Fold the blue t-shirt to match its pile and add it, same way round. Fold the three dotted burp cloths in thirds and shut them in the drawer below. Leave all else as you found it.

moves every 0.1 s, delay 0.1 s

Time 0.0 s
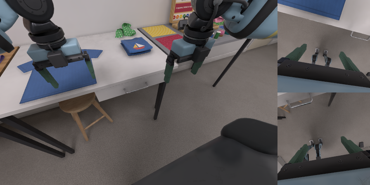C549 R537564324500600500593500538110e611521304 L445563319500600500592500539110e400520257 E477549

hold
E509498
E532492
E564485
E597477
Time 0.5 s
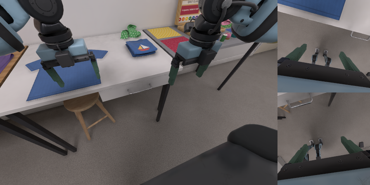C547 R547565318500600500596500527110e619521290 L455564324500600500596500528110e404521267 E483547

E622471
E635468
E635468
E621471
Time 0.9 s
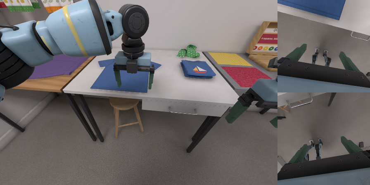C540 R587567278500600500596500472110e632524216 L512567331500600500596500473110e438524310 E515540

E595477
E560486
hold
hold
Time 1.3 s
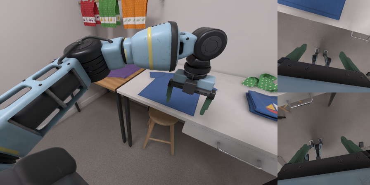C535 R598569245500600500582500442110e621526172 L545568320500600500582500443110e468525324 E534535

hold
hold
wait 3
E490499
E468497
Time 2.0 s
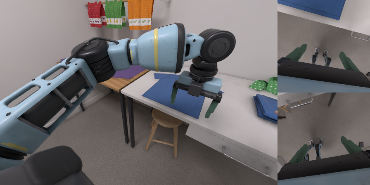C535 R598569245500600500581500442110e621526172 L545568320500600500582500443110e468525325 E534535

E438495
E407492
E380490
E359489
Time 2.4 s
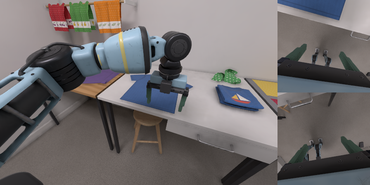C534 R586570278500600500596500473110e633527217 L510569330500600500597500474110e437526308 E515533

E346488
E342487
E347487
E360489
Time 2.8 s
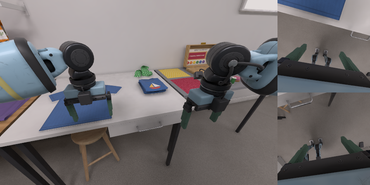C530 R535571322500600500592500540110e609528303 L443570315500600500591500541110e400527251 E476530

E382491
E410493
E444495
hold
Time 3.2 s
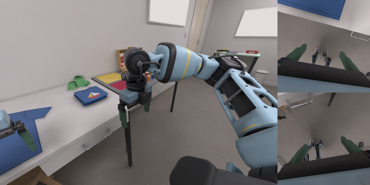C528 R491572328500600500566500575110e566529343 L410571282500600500565500576110e399528206 E450528

hold
hold
hold
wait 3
E488493
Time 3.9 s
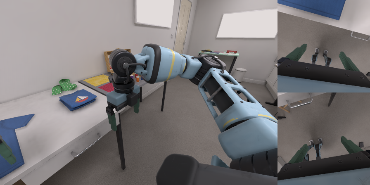C528 R487572328500600500563500578110e561529346 L408571279500600500562500578110e399528203 E448528

E462479
E431461
E410449
E408447
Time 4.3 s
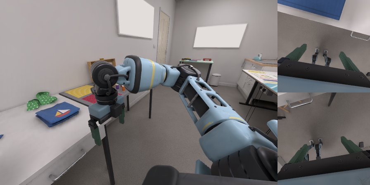C521 R463575322500600500543500590110e532532357 L399574256500600500542500591110e408531180 E434520

E428459
hold
hold
hold
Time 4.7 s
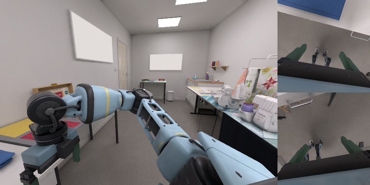C513 R442578310500600500520500598110e499535361 L395578231500600500519500598110e422535159 E421512

hold
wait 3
E503500
E515500
E534500
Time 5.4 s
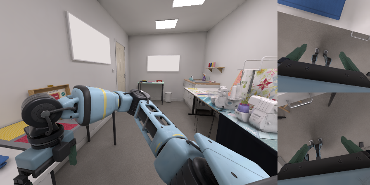C512 R441579310500600500519500598110e498535361 L394578230500600500518500598110e422535159 E420512

E557501
E581501
E603502
E624502
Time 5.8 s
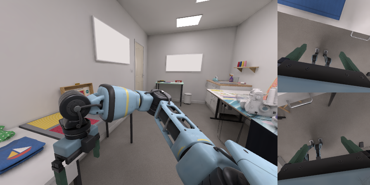C513 R465578322500600500544500590110e534535356 L399578257500600500543500590110e407535181 E435512

E642503
E656503
E668503
E675503
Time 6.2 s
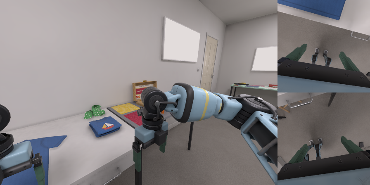C513 R527578323500600500588500547110e603535311 L436577310500600500588500548110e398534243 E471513

E680503
E680503
E677503
E670503
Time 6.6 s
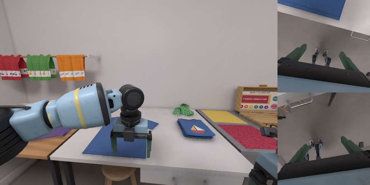C514 R588578274500600500595500470110e632535211 L514577329500600500596500471110e440534309 E517514

E660503
E646503
E628503
E608502
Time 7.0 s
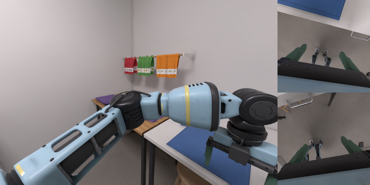C515 R599578213500600500560500420110e598534136 L571577301500600500561500421110e499534328 E552514

E586502
E563501
E538501
hold
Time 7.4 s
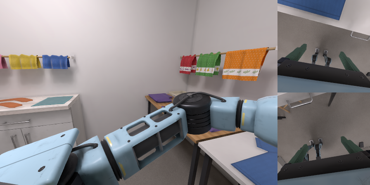C515 R583577171500600500520500402110e550534102 L596576262500600500521500402110e543534318 E578515

hold
hold
hold
hold
hold
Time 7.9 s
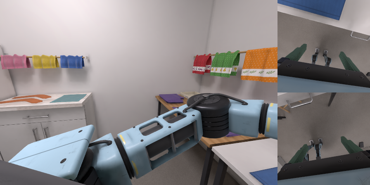C515 R581577167500600500516500401110e545534100 L597576258500600500517500401110e546533316 E580515

E499500
E489503
E466510
E436520
E404530
E378538
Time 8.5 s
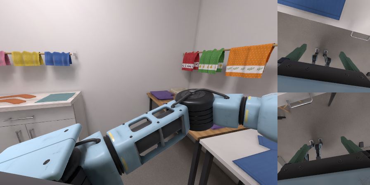C518 R590576182500600500532500405110e566533109 L590575274500600500533500406110e530532323 E570518

E358544
E348548
E347548
E356545
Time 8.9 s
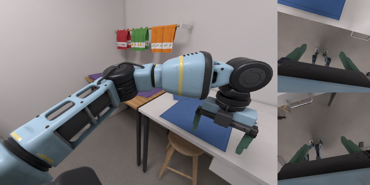C528 R599572235500600500576500434110e615529160 L553571315500600500576500435110e477528326 E540528

E375539
E402530
E435520
hold
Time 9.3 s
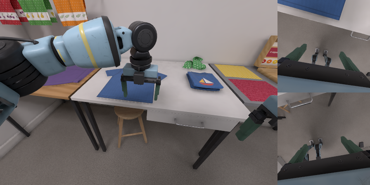C539 R576568293500600500600500490110e632525241 L492567332500600500600500491110e424524297 E505539

hold
hold
hold
hold
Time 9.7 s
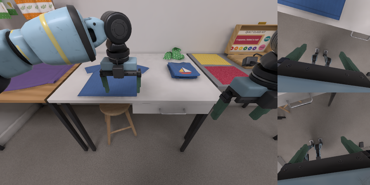C540 R571567299500600500600500498110e631524252 L484566331500600500600500499110e419523291 E500540

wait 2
L496500500501499500460
L491501499501498500460
L482502498503497501460
L473503497504496501460
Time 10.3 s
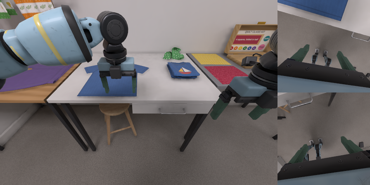C540 R571567299500600500600500498110e631524251 L480567331500600503600500502079e414524290 E500540

L464504496505494501467
L458505495506492502500
L454505495507492502500e460499481
L453504495507492502500
